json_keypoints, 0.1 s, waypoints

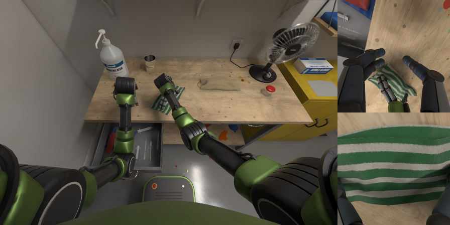R 683 4 897, -1 0 -100, -89 46 1, 126, tips 0 -106 124, 12 102 129, -12 103 128. L 580 212 1013, 9 2 -100, 95 29 9, 35, tips 0 26 145, 12 -25 147, -12 -25 147. Base. Head 0 58. Camera 104 1 1638, 53 0 -85, 0 -100 0
{"right": {"points": [684.9, 3.3, 1017.2, 747.8, -30.1, 896.1, 618.4, 37.7, 898.3], "thumb": [0.0, -105.8, 124.3], "index": [11.5, 101.9, 128.8], "middle": [-11.5, 102.8, 128.1]}, "left": {"points": [569.9, 208.9, 1132.2, 606.4, 219.6, 1015.2, 554.4, 204.0, 1010.2], "thumb": [0.0, 26.4, 145.2], "index": [11.5, -25.0, 146.9], "middle": [-11.5, -25.4, 146.6]}, "base": [0.0, 0.0, 0.000], "head": [0.001, 1.013]}

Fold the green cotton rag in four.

{"right": {"points": [679.9, 2.0, 1016.8, 748.1, -18.6, 895.7, 607.9, 22.4, 897.9], "thumb": [0.0, -102.8, 126.3], "index": [11.5, 103.0, 128.3], "middle": [-11.5, 102.3, 128.6]}, "left": {"points": [569.9, 209.1, 1132.0, 606.6, 219.9, 1015.0, 554.1, 204.1, 1010.0], "thumb": [0.0, 26.9, 145.7], "index": [11.5, -25.6, 147.0], "middle": [-11.5, -26.4, 146.6]}, "base": [0.0, 0.1, 0.000], "head": [-0.007, 1.011]}
